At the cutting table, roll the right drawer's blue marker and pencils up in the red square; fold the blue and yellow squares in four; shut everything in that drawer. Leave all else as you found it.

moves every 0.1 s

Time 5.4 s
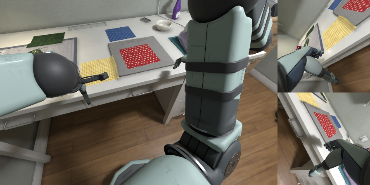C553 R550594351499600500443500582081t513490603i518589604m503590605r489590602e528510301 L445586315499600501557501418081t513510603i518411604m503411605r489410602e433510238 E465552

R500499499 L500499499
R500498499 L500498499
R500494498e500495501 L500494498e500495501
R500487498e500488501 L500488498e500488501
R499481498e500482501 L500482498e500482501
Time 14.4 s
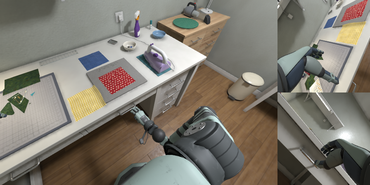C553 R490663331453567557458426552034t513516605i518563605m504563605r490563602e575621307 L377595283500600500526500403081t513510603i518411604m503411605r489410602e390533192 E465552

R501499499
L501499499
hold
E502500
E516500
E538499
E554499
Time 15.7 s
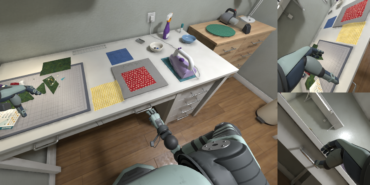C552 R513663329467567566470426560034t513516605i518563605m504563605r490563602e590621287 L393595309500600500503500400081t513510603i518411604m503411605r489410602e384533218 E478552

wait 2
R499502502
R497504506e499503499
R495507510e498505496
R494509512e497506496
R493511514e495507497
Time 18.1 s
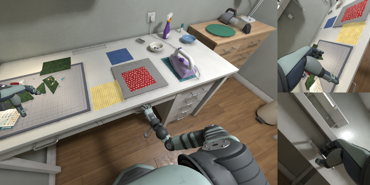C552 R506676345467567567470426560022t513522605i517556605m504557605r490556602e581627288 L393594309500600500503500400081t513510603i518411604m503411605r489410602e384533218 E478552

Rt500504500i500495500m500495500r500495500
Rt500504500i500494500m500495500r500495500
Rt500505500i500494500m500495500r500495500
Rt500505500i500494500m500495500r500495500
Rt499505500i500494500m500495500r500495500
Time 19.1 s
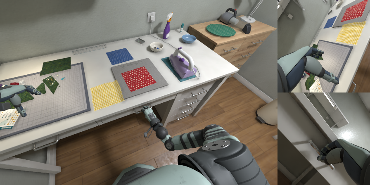C552 R506676345467567567470426560002t513532605i518547606m504545605r489546603e581627288 L393594309500600500503500400081t513510603i518411604m503411605r489410602e384533217 E478552

Rt505535479i498476488m500490495r501493497
Rt505532480
hold
Ri498477488m502494497
R501496497t504530481m502495497r501495498
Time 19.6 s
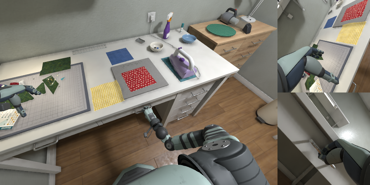C552 R506677345467567566470426560000t513537603i518544605m503542603r490543602e581627287 L393594309500600500503500400081t513510603i518411604m503411605r489410602e384533217 E478552

R501496496i498478488m501494496r501496498
R502496494
R504496490
R506496484
R508496479
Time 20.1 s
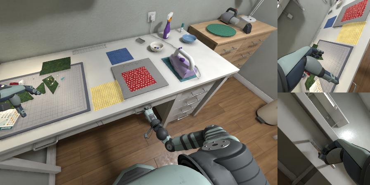C553 R507677343467567566470426560000t513537603i518545606m502542603r490544602e582627286 L393595309500600499503499400081t513510603i518411604m503411605r489410602e385533216 E478552

R509496476
R509496475
R509496475
R509496475
R509496474
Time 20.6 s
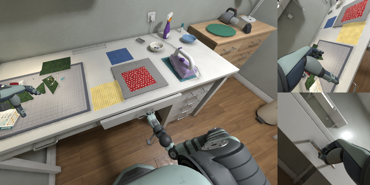C553 R510677335467567566470426560000t513537603i518545606m502542603r490544602e585628283 L393594309500600500503500400081t513510603i518411604m503411605r489410602e384533216 E478552

R509496474
R509496474
R509496474
R509496474
R509496474
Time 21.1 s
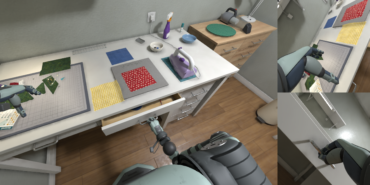C553 R514677324467567566470426560000t513537603i518545606m502542603r490544602e587628279 L393594309500600500503500400081t513510603i518411604m503411605r489410602e384533216 E478552

R509496474
R509496474
R509496474501499500500
R509496473
R508496473
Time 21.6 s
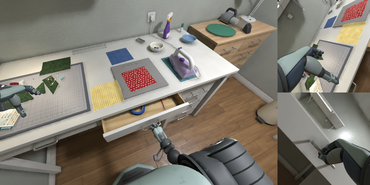C553 R518677314467567567470426560000t513537603i518545606m502542603r490544602e591628272 L393594309500600500503500400081t513510603i518411604m503411605r489410602e384533216 E478552

R508496474
R508496474
R508496474
R508497474
R508497473
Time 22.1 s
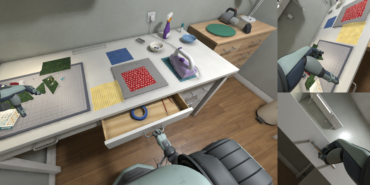C553 R522677304467567567470426560000t513537603i518545606m502542603r490544602e594628263 L393594309500600500503500400081t513510603i518411604m503411605r489410602e384533216 E478552

R508496473
R508496473
R507497475
R507497476
R505497479
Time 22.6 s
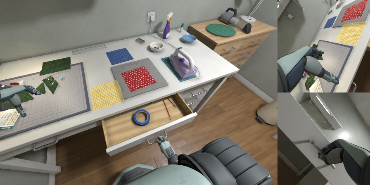C552 R526677295467567567470426560000t513537602i518545606m502542603r490544602e596627255 L393594309500600500503500400081t513510603i518411604m503411605r489410602e384533217 E478552

R504496482
hold
hold
hold
Re502497495
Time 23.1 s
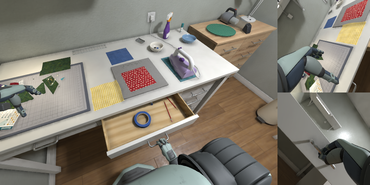C552 R527677293467567567470426560000t513537603i518545606m502542603r490544602e597626252 L393594309500600500503500400081t513510603i518411604m503411605r489410602e384533217 E478552

B499500500
B497500500
B494500500
B492500500
B490500500
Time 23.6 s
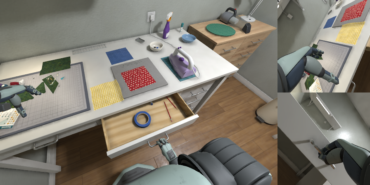C553 R527677293467567567470426560000t513537603i518545605m502542603r490544602e597626251 L393595309500600499503499400081t513510603i518411604m503411605r489410602e384533216 E478552

R501497491 B488500500
B486500500
B485500500
B485500500
B485500500
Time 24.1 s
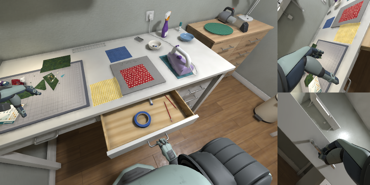C552 R527677293467567567470425560000t513537602i518545606m502542603r490544602e597626251 L393595309500600500503500400081t513510603i518411604m503411605r489410602e384533216 E478552

B484500500
B484500500
B485500500
B486500499
B487500499
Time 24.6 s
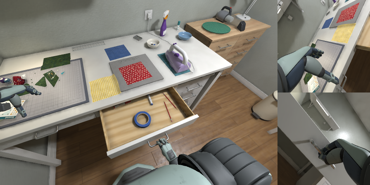C552 R527677293467567567470425560000t513537602i518545606m502542603r490544602e597626252 L393595309500600500503500400081t513510603i518411604m503411605r489410602e384533217 E478552

B489500500
B491500500
B493500500
B495500500
B497500500
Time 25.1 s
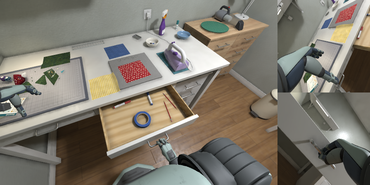C552 R527677293467567567470425560000t513537602i518545606m502542603r490544602e597626252 L393595309500600500503500400081t513510603i518411604m503411605r489410602e384533217 E478552

hold
hold
hold
R500499498
R501499496
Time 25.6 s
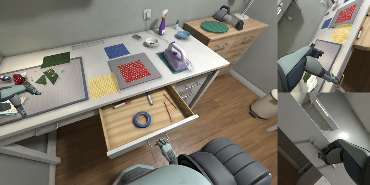C552 R527678293467567567470426560000t513538602i518544605m502541603r490543602e597626252 L393595309500600500503500400081t513510603i518411604m503411605r489410602e384533217 E478552

R502498493e502498493
R503498491t505530481i498477488e503497489
R504498489e503497490
R504498487e502497491
R504498487t505528482i498475487m502493497r500496498e502497492
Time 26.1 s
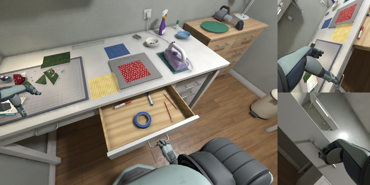C552 R527678292467567567470425560000t513539602i518546606m502542603r490543602e598625248 L393595309500600500503499400081t513510603i518411604m503411605r489410602e384533217 E478552

R504498487e502497492
R504498487e502497492
R504498487e502497492
R504498487e502497492
R504498487e502497492
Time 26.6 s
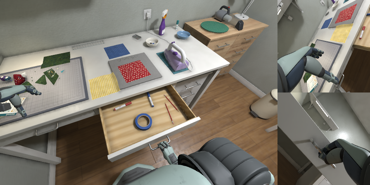C552 R529678289467567567470425560000t513539602i518546606m505541604r490544602e598624245 L393595309500600500503500400081t513510603i518411604m503411605r489410602e384533217 E478552

R504498487e502497491
R504498487e502497491
R504498487e502497492
R501499498t505529481e500500501
R500499498
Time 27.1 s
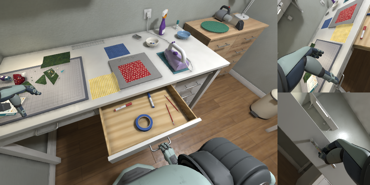C552 R529678287467567567470425560000t513539602i518546606m505541604r490543602e599624243 L393595309500600499503499400081t513510603i518411604m503411605r489410602e385533217 E478552

hold
hold
hold
hold
R500499499
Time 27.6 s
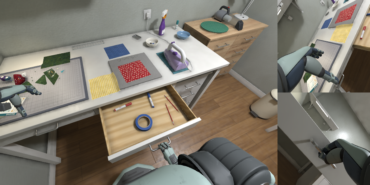C552 R529678288467567567470425560000t513539602i518545606m505541603r490543601e599624244 L393595309500600500503500400081t513510603i518411604m503411605r489410602e384533218 E478552

hold
hold
hold
hold
R500500499t505530480r500498499
hold
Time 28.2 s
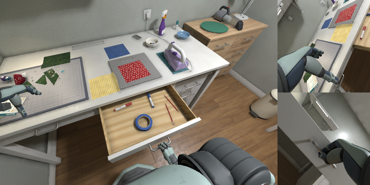C552 R529678289467567567470425560000t514539602i518545606m505540603r490542601e598624245 L393595310500600500503500400081t513510603i518411604m503411605r489410602e384533218 E478552

hold
Rt505529480i498476487
Rt502519489i499484494m499497498r500499500
Rt500504498i500497500m499500500r500499500
Rt500498499i501501500m500501500r500501500
Rt500498499i502500499m501501500
Rt500498499i501500499m501502500r500502500
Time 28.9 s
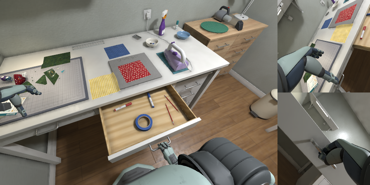C552 R529678289467567567470425560000t514537602i517548606m504541603r489543601e598624245 L393595310500600500503500400081t513510603i518411604m503411605r489410602e384533218 E478552

R501499499r500502500
Rt499496500i501503500m500504500r500504500
Rt498491502i500507500m500509501r500508500
Rt499487503i500509500m500512502r500509500
Rt499485503i500511500m499515502r500512501
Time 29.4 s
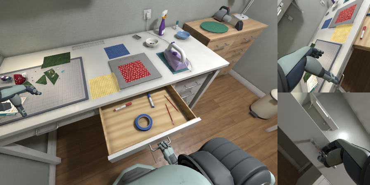C552 R529678289467567567470425560010t512529603i518554606m505549604r489550601e598624245 L393595310500600500503500400081t513510603i518411604m503411605r489410602e384533218 E478552

Rt500485501i500511499m499514501r500511501
Rt500490500m499511500r500511501
Rt500494500r500508500
Ri500502500
hold
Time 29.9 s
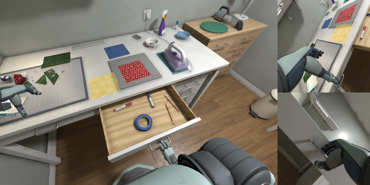C552 R529678289467567567470425559038t512514604i518565605m503564605r489565602e598624245 L393595310500600500503500400081t513510603i518411604m503411605r489410602e384533218 E478552

hold
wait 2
R504488489e507491491
R507476480t500498500i500501500m500502500r500502500e514481483
R507471482t500495500i500505500m500505500r500505500e516478486
R504472491499499500500t500498500i500501500m500502500r500501500e515479495
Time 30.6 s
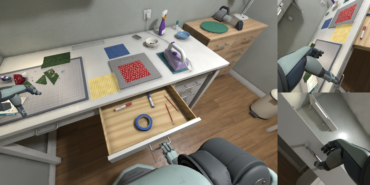C552 R531672284467567567470426560039t512513604i518565605m503565605r489566602e603618240 L393595310500600500503500400081t513510603i518411604m503411605r489410602e384533218 E478552

R504472500498498499500t501496500i500504500m500504500r500503500e517478506
R505472507498497499500t501499500i500501500m500501500r500501500e517478516
R506471514498496499500t500495500i500505500m500504500r500505500e517476525
R506473518497497499500t500493500i500507500m500507500r500507500
R504483512
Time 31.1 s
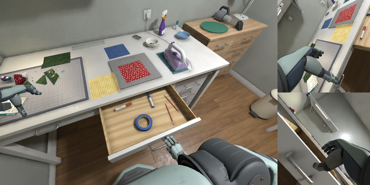C552 R533657287466570563466429561049t513508604i518570605m503570605r489571602e612606249 L393595310500600500503500400081t513510603i518411604m503411605r489410602e384533218 E478552

R502494504500499500500
hold
hold
hold
Rt500498500i499502500m500495499r500499500
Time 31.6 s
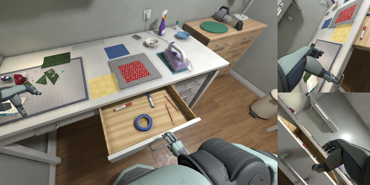C552 R534654289465571561465429561060t512503604i518575605m503576605r489576602e612604251 L393595310500600500503500400081t513510603i518411604m503411605r489410602e384533218 E478552

Rt500494500i498507500m500479492r500487497
Rt500490500i496511500m501467477r501465482
Rt500488499i496511498m502468464r502462466
Rm502481470r502473458
Rm501493483
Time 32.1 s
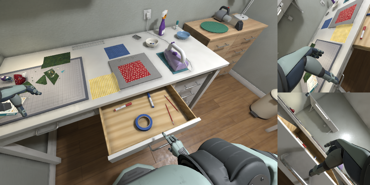C552 R534654289465571561465429561060t512490603i513588604m505538569r491534564e612604251 L393595310500600500503500400081t513510603i518411604m503411605r489410602e384533218 E478552

Rm500498494
Rm500499495
Rt500502501i499498501
R502499503499499499500t500501501i499499501m500500497
R505498509498496498500t501500500i500497501
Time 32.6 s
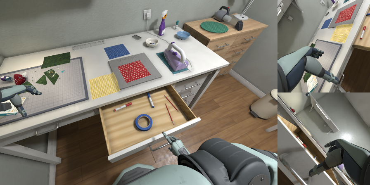C552 R534654290465571561464430562059t512491604i512588604m505536563r491534556e613604252 L393595310500600500503500400081t513510603i518411604m503411605r489410602e384533218 E478552

R508497516497493497500t500502501
R509496522495491495500t500504501i500499500
R510496525494490494500t500506501i500499500
R512496527494488493500i500499500
R512496528494487493500i500498498
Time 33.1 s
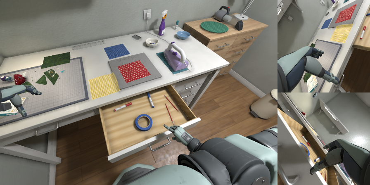C552 R539653302462580546445441559050t513496604i513580606m505537563r491534556e615587273 L393595310500600500503500400081t513510603i518411604m503411605r489410602e384533218 E478552

R511497528493487493500i500500498
R511498527493488493500t500504498
R511497526494488493500t500507493i500498495
R510498524494488493500t500508489i500496494
R509498524493488493500t500503493i500495493e488466511
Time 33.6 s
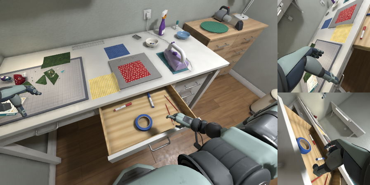C552 R544652314464589529428454551040t513504600i513577601m505537563r491534556e609563290 L393595309500600500503500400081t513510603i518411604m503411605r489410602e384533218 E478552

R508498524494487493500t500503493i500496494e493473502
R508498522495487493500t500504494i500496494e495481500
R507499521497487492500t500505495i500496494e498489498
R507501521498487492500t500504497i500496496e500496498
R506502520498487492500t500504499i500495498e502502498
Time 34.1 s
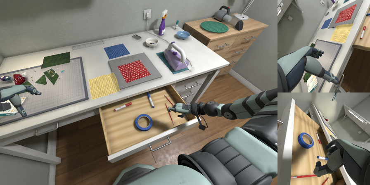C552 R549652327472595512410470532030t513510591i513569592m505537563r491534556e606554290 L393595309500600500503500400081t513510603i518411604m503411605r489410602e384533218 E478552

R506503519498487492500i500497500m500500499r500500499e503508499
R506504518499487493500t500501500i500499500e507517496
R507505516499489493500t500502500i500498500e512530490
R506505514499490493500t500505499i501494498m500500499r500500499e514544486
R505506513498489493500t500500499i500499500m500500501r501500500
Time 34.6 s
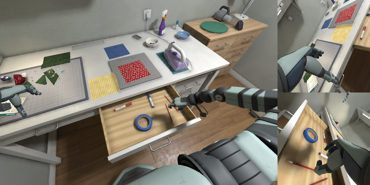C552 R552656337483598506402482512023t513515590i514564591m505537562r491534555e611566286 L393595309500600500503500400081t513510603i518411604m503411605r489410602e384533218 E478552

R503509512498487493500t500502500i500498500m500500501
R502511511497487492500t500502500i500498501r500500501
R501512509497487492500i501495500e480542523
R501514507498487492500i501495500e477528527
R501517506499489493500t501503500i501495500e478517525
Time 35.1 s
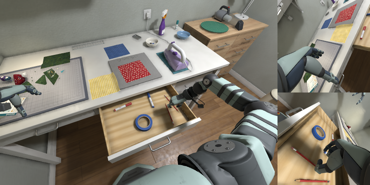C552 R553663343495600500401495488019t513517590i514559591m505537563r491534556e605590293 L393595309500600500503500400081t513510603i518411604m503411605r489410602e384533217 E478552

R500525504499492495500i500496500e480512520
R500531504500495497500t501504500i500496500e483510516
R501530503501497498500e486509512
R501523502501498498500t500503500e489506508
R500512500t500503500
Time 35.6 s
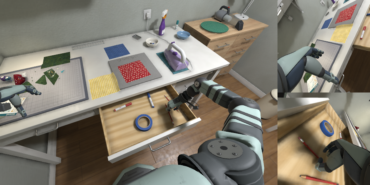C552 R553677345500600500402500481012t514521590i514555592m505537563r491534556e597595301 L393595309500600500503500400081t513510603i518411604m503411605r489410602e384533217 E478552

Ri500498500
Rt500504499i501494498m500500498r500500498
Rt501500500i500500501m500500499r500500499
R500500498t500501500i500501500m500500501
R497503496m500500501r500500501
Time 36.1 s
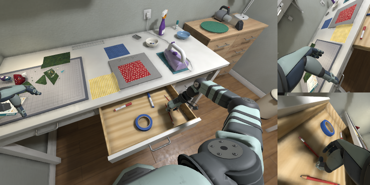C552 R553677345500600500402500481008t515524590i515554592m505537562r491534555e596595301 L393595309500600500503500400081t513510603i518411604m503411605r489410602e384533217 E478552

R495506495500499500500
R496508495i500501500
R498509497500499500500t500499500e496501504
R499510498e495501506
R500509499e495502504
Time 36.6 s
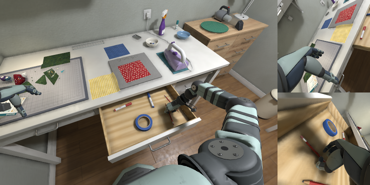C552 R552681344500600500402500479009t514524590i515555591m505537562r491534556e595596302 L393595309500600500503500400081t513510603i518411604m503411605r489410602e384533217 E478552

R500505499
R500501499
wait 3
R500500499
hold
R500501499
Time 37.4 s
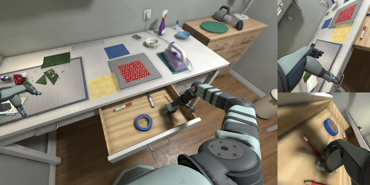C552 R552683344500600500402500479009t514524590i515555591m505537562r491534556e595597302 L393595309500600500503500400081t513510603i518411604m503411605r489410602e384533217 E478552

R500501499
R500501499
hold
R500501499
hold
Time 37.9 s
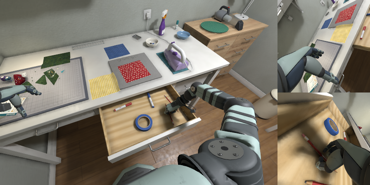C552 R552684344500600500402500479009t514524590i515555591m505537562r491534556e594597303 L393595309500600500503500400081t513510603i518411604m503411605r489410602e384533217 E478552

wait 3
R500500499
R500501499
hold
R500501499
hold
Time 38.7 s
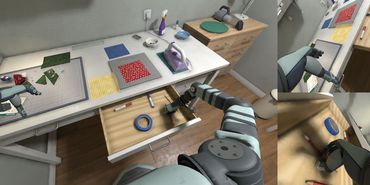C552 R552685344500600500402500479009t514524590i515555591m505537562r491534556e594598303 L393595309500600500503500400081t513510603i518411604m503411605r489410602e384533217 E478552

R500501499
hold
R500500498
R500500498
R500501499
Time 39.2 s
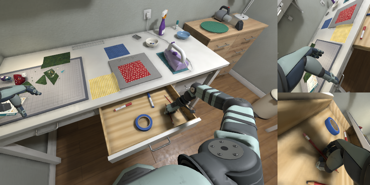C552 R552686344500600500402500479009t514524590i515555591m505537562r491534556e594598303 L393595309500600500503500400081t513510603i518411604m503411605r489410602e384533217 E478552

hold
hold
hold
R500500499
hold
hold
R500501499
hold
hold
Ri499500501
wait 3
Ri499501501
hold
hold
Rt500502500i500499501
Rt500505500i500496501
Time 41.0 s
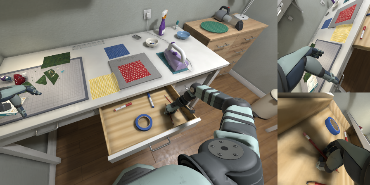C552 R552686344500600500402500479009t514524590i515554591m505537562r491534556e593598303 L393595309500600500503500400081t513510603i518411604m503411605r489410602e384533217 E478552

hold
Ri500495500
Ri500495500
Rt500501500
Rt500501500i500496500
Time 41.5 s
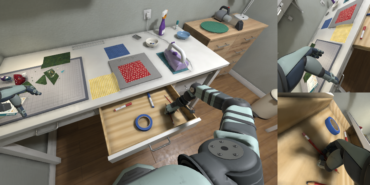C552 R552686344500600500402500479001t514529590i515548591m505536562r491534556e593598303 L393595309500600500503500400081t513510603i518411604m503411605r489410602e384533217 E478552

Rt500503500i500496500
Rt500504500i500496500
Rt500501499i500499499
Rt501503498i501498498m500500498r500500498
Rm500500497
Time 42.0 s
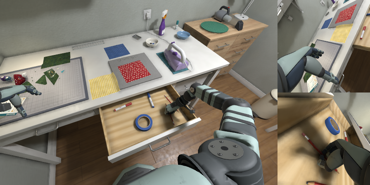C552 R552686344500600500402500479000t514530590i516546591m505536562r491534555e593598303 L393595309500600500503500400081t513510603i518411604m503411605r489410602e384533217 E478552

Rt501504499i501496499r500500497
Rm500500497
Rt500503499m500500497r500500498
Ri500497499r500500498
hold
